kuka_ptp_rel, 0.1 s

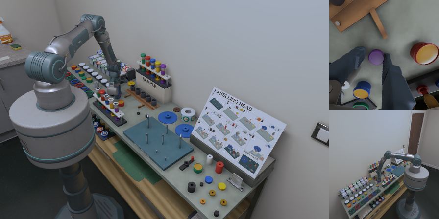R joints -29 76 82 0 22 -103, 544 280 873, 0 0 -100, -74 -67 0, 47. Torso joints 470. Base. Camera -286 -1028 1902, 57 56 -60, 71 -70 2

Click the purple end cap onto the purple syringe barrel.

GRIP(35.2)
